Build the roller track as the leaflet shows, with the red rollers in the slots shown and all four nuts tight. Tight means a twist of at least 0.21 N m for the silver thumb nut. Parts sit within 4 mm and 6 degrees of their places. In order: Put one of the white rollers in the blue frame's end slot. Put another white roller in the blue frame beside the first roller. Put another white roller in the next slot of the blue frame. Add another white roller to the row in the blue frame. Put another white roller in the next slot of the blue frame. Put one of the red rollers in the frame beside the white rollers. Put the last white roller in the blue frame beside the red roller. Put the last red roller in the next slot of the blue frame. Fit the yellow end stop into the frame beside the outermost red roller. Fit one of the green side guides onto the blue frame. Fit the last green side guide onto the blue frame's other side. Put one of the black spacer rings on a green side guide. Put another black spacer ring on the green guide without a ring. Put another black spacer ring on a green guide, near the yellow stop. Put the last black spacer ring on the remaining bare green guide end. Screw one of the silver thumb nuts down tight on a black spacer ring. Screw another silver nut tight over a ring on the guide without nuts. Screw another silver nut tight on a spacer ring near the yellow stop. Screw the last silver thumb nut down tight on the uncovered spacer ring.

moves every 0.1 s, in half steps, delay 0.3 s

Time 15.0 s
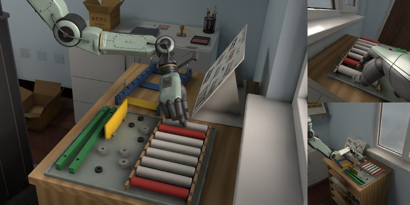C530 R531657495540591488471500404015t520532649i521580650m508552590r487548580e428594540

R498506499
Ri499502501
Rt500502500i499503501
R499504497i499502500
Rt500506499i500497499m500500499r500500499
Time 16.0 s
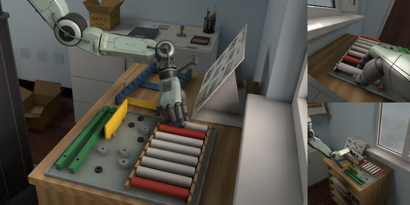C530 R531659495541590487471499404010t520535648i521576649m508553587r487548577e428594540

Rm500500496r500500497
Rm500500496r500501497
R498504499
Rm500500497r500501497
R500498500m500500497r500501497
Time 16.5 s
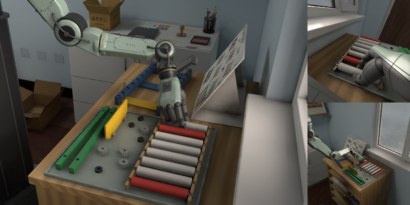C530 R531659495541590487471499404010t520535648i521576650m508553581r487549572e428594540

R500486500
R500470500t501517495i502486495m500501498r500501498
R500460500t501515496i502487496r499502499
R497448501t501508498i501493498m500501499
R499428502t501509498
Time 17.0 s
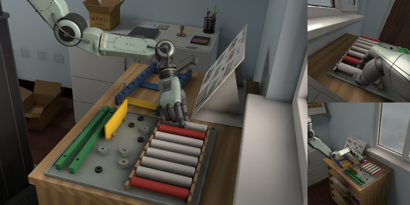C530 R531656495541591487471500404010t519536648i521576650m508553576r487550568e428594541

R495418515503500499500t502511497i502490497
R485424546504502500500t502513497i502488497
R475444572505502498500t502515496i502486496
R469466589508502497500t502517495i502484495
R466484597508504497500i503483494
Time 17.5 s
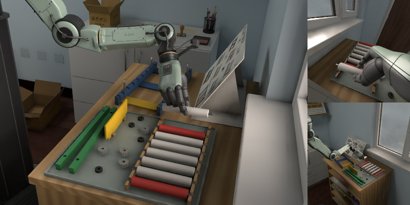C530 R529638500541591489470502405011t520536648i521577650m508554576r486552567e425596542

R466494599508504497500t502518495i503482494
R471500599510502498500
R475502601510502498500
R480502603510502498500
R486500604510502498500
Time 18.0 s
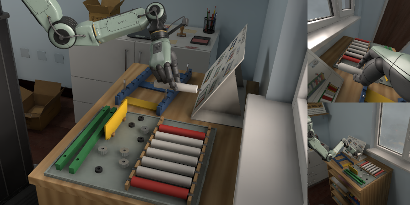C530 R521633523544590493468509406010t520536648i521577650m508554576r486552567e418601551

R493500605510502498500
R501500606510502498500
R505502606510502498500
R510500606511502496500
R512500605511502496500
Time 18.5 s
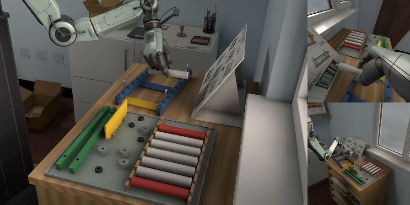C530 R517633552546589500466517408010t520536648i521577649m508554576r486552567e417600561

R513498603510502498500
R514498602510502498500
R514500602511502496500
R512504601511500496500
R512512601510500498500
